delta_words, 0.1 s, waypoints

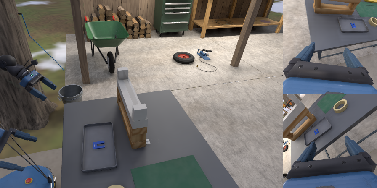R -376 589 447, 82 57 11, -10 33 -94, 94. L -438 590 816, 76 63 -12, -10 -7 -99, 94. Base. Camera 1578, 2 58 81, 100 -4 0

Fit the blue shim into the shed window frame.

R left 2 up 1 away 2 tipaway 0 L left 2 away 2 tipaway 0 B516474520
